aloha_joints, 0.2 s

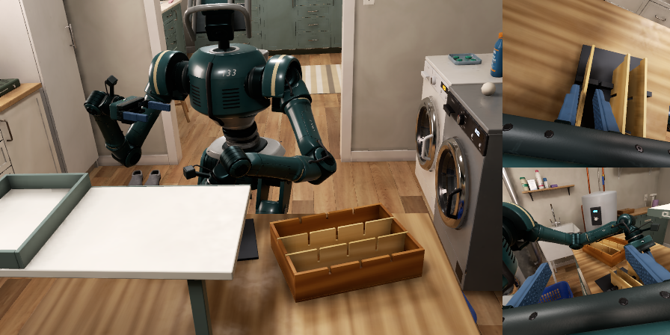R joints 28 22 -2 125 -73 81 -34, 353 -67 1177, -4 100 -7, 100 5 9, 110. L joints 48 34 -33 90 -109 79 -29, 572 151 976, 32 -56 -77, -87 -49 -1, 22. Torso joints 414. Base. Camera 1417 771 1632, -80 -41 -44, -42 90 -7
[0.833, 0.588, -0.581, 1.565, -1.898, 1.381, -0.503, 0.20, 0.493, 0.376, -0.042, 2.188, -1.278, 1.405, -0.594, 1.00, 0.414, 0.000, 0.000, 0.000]

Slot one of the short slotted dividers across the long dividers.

[0.787, 0.586, -0.590, 1.541, -1.905, 1.329, -0.540, 0.20, 0.493, 0.376, -0.042, 2.188, -1.278, 1.405, -0.594, 1.00, 0.415, 0.000, 0.000, 0.000]
